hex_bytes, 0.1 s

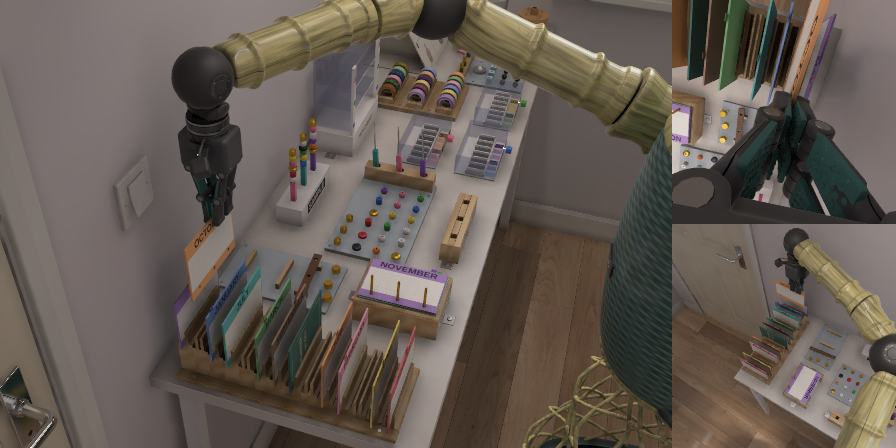R -177 786 990, 1 100 -2, -94 2 35, 2. Base. Camera 1091, 1 64 77, 100 -1 0

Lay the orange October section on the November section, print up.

7A078C808873873872FFF800800800
